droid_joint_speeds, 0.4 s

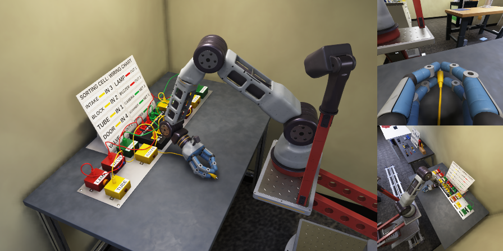R joints -12 49 112 28 82 -80, 584 177 27, -86 30 -42, 33 95 0, 0, tips 19 -6 146, 18 8 146, -18 14 147, -18 -13 147. Torso joints 345. Base. Camera 270 1028 930, 35 -72 -60, -91 -42 -2

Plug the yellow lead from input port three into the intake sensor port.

[0.00, -0.03, 0.01, 0.00, 0.02, 0.01, 0.97, 0.000, -0.007, 0.001, 0.000, 0.003, 0.001, 0.000, -0.001, 0.001, 0.000, -0.001, 0.001, 0.000, 0.000, 0.000, 0.000]
